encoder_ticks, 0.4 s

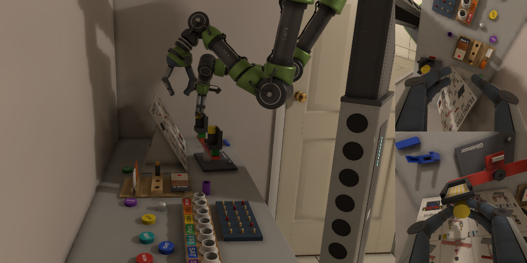R joints -29 20 78 -38 -85 -97, 584 -8 207, 8 8 -99, -62 79 2, 19, tips 0 -20 144, 12 17 145, -12 17 145. L joints 7 0 132 -29 -101 -145, 438 319 366, 0 0 -100, 57 82 0, 36, tips 0 27 146, 12 -26 147, -12 -26 147. Torso joints 803. Base. Camera -334 1276 578, 56 -78 -28, -81 -59 2
1712,2271,2933,1619,1078,944,19,0,-20,144,12,17,145,-12,17,145,2129,2048,3548,1717,897,393,36,0,27,146,12,-26,147,-12,-26,147,803,0,0,2048

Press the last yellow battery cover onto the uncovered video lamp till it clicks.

1713,2271,2917,1618,1091,953,4,0,13,127,12,-13,130,-12,-12,130,2129,2049,3547,1717,897,393,36,0,27,145,12,-26,147,-12,-26,147,803,0,0,2048
